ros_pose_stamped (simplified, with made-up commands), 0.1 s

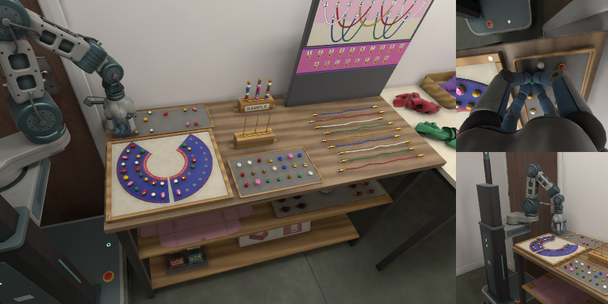R 226 -362 23, 1 0 -100, 61 -79 0, 10, tips 0 -14 158, 15 0 158, 0 15 158, -14 0 158. Base. Camera -612 -480 787, 63 -23 -74, -26 -96 7
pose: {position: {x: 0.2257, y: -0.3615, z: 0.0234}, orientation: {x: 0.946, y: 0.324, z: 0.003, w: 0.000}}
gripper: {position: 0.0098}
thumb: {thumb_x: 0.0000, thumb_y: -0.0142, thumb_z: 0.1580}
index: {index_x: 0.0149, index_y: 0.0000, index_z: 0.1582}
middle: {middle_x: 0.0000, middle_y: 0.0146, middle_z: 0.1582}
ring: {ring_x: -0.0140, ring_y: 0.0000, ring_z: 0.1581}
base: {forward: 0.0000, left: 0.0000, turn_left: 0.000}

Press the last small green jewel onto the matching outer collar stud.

pose: {position: {x: 0.2257, y: -0.3614, z: 0.0225}, orientation: {x: 0.946, y: 0.324, z: 0.003, w: -0.001}}
gripper: {position: 0.0079}
thumb: {thumb_x: 0.0000, thumb_y: -0.0139, thumb_z: 0.1574}
index: {index_x: 0.0136, index_y: 0.0000, index_z: 0.1572}
middle: {middle_x: 0.0000, middle_y: 0.0133, middle_z: 0.1566}
ring: {ring_x: -0.0128, ring_y: 0.0000, ring_z: 0.1566}
